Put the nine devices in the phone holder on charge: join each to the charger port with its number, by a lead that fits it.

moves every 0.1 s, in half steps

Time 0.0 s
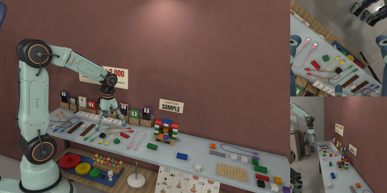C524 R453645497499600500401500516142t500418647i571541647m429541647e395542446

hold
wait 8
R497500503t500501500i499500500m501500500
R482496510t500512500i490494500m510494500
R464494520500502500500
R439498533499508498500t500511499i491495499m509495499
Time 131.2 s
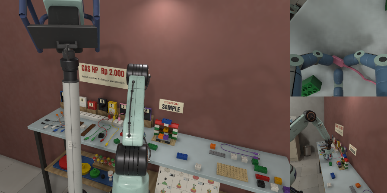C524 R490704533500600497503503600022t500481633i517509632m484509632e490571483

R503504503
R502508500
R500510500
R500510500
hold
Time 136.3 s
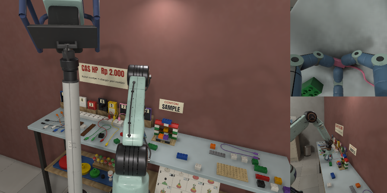C524 R491706533500600497508503600015t500483630i515505632m488506632e491573484

hold
Ri492501497
R500508500500500500500
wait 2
Rt500497503i495500498m506498496
Rt500499501i499500500m501499499
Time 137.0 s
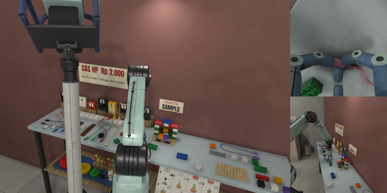C524 R491706533499600497508503600015t500483630i515505632m488506632e491573484

Rt500499500i501501500m499501500
hold
R500498498
R500490500
R500492500
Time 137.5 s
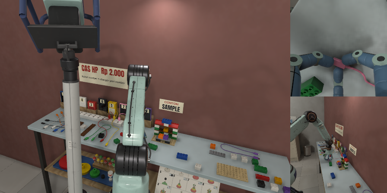C524 R491705533500600497508503600017t500482630i516506632m487507632e491572484

Rt500502500
R500500500
Rt500502500
hold
R502502499500496500500
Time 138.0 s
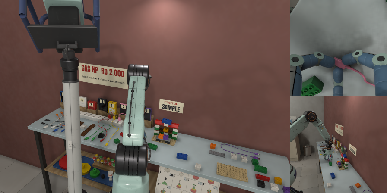C524 R491705533500600497507503600015t500484630i516506632m487507632e491572484

R506502499500494500500
R504506499500496500500
R502508500
R500510500
R500510500
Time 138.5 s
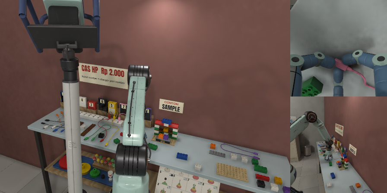C524 R492707533500600497505503600015t500485628i516506632m487507632e491573484

hold
Rt500498503
Rt500497504
Rt500497505
Ri494499501m505498501
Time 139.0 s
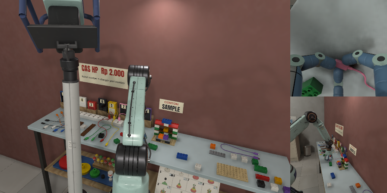C524 R492707533500600497505503600014t500486627i516506632m487507632e491573484

Ri493499501m506497499
Ri490497493m509496493
Ri489498493m509496493
R500508500
hold
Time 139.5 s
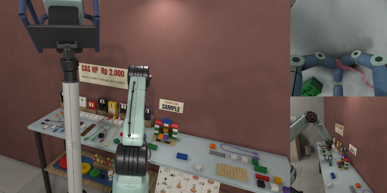C524 R492707533500600497505503600012t500486628i514505633m488506632e491573484

Ri490499495
hold
Rt500497504i490500495
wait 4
Rt500498503i494500497m506498496
Rt500500501i499500499m501499499
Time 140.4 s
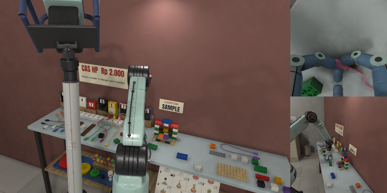C524 R492707533500600497505503600012t500486628i513505633m488506632e491573484

Rt500498500i502501500m499501500
R500504500m498501500
R500494500t500497501
R500486500
R500486500t500500501
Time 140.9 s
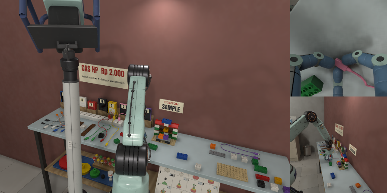C524 R492705533500600497505503600016t500484628i515506633m486507632e491572484

Rt500502500
Rt500500502i502502500m497502500
Rt500498503i502503500
Rt500497504i501503500m498503500
hold
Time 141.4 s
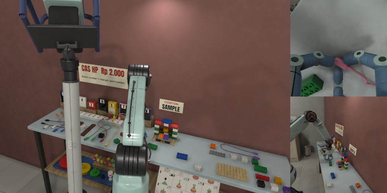C524 R492705533500600497505503600020t500483631i517509633m484509632e491572483

Rt500498502
hold
R500500500500498500500
R500498498500486500500
R500498498500478500500
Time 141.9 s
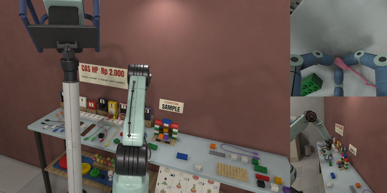C524 R492705533500600497498503600022t500481632i516509633m484510632e491572483

R500504498500484500500
R500510500
R500512502500498500500
R499510504
R500508502
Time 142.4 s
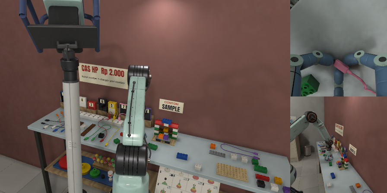C524 R492707533500600497493503600022t500481632i516509633m484510632e491573484

R500504502
hold
R500502500i500501500
hold
hold
R501500502
